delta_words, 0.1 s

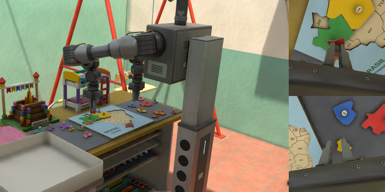R -12 713 2097, -3 100 4, 67 -1 75, 21. L -262 713 1869, 0 100 1, 93 0 -37, 11. Base. Camera 798, 2 31 95, 100 -7 0

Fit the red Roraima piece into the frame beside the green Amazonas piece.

R right 8 near 4 cw 5 L left 7 down 1 away 10 ccw 11 close 11 B500500500
